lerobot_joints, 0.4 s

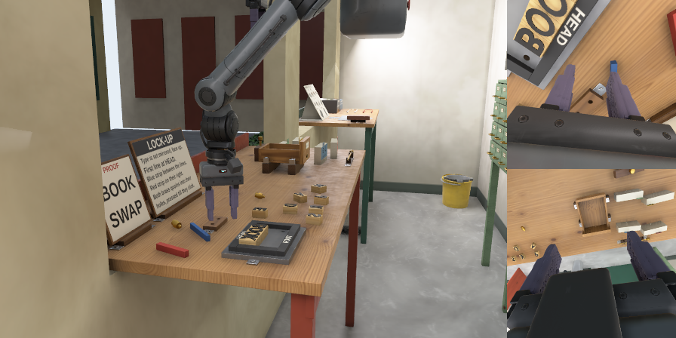R joints -30 139 41 111 -73 38 147, 446 -294 550, 0 0 -100, 0 -100 0, 94. L joints 28 75 -72 89 -46 -12 36, 303 516 63, 0 0 -100, 87 50 0, 45. Torso joints 730. Base. Camera -73 1505 395, 28 -94 -21, -96 -29 -1
{"right_j1.pos": -29.8, "right_j2.pos": 139.2, "right_j3.pos": 41.5, "right_j4.pos": 110.8, "right_j5.pos": -73.1, "right_j6.pos": 37.9, "right_j7.pos": 146.7, "right_grip.pos": 100, "left_j1.pos": 27.7, "left_j2.pos": 75.1, "left_j3.pos": -72.0, "left_j4.pos": 88.7, "left_j5.pos": -46.2, "left_j6.pos": -12.2, "left_j7.pos": 35.9, "left_grip.pos": 47, "t1.pos": 730.4, "forward.pos": 0.0, "left.pos": 0.0, "turn_left.pos": 0.0}

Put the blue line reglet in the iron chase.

{"right_j1.pos": -29.8, "right_j2.pos": 139.1, "right_j3.pos": 41.5, "right_j4.pos": 110.8, "right_j5.pos": -73.1, "right_j6.pos": 37.9, "right_j7.pos": 146.6, "right_grip.pos": 100, "left_j1.pos": 30.8, "left_j2.pos": 69.4, "left_j3.pos": -68.9, "left_j4.pos": 79.3, "left_j5.pos": -51.4, "left_j6.pos": -10.8, "left_j7.pos": 46.9, "left_grip.pos": 27, "t1.pos": 730.3, "forward.pos": 0.1, "left.pos": 0.0, "turn_left.pos": 0.0}
